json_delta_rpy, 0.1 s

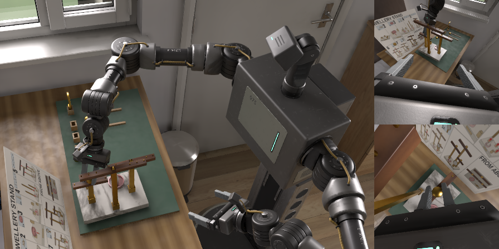R 656 -198 188, 31 30 -90, 72 -70 1, 25. L 416 141 357, 33 -83 -46, -94 -30 -13, 110. Base. Camera 886 645 1503, -38 -53 -76, -87 49 9

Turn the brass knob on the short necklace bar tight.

{"right": {"position": {"x": -0.2, "y": -0.2, "z": 0.1}, "rotation": {"roll": 0.1, "pitch": -0.1, "yaw": -3.8}, "grip": 0.14}}
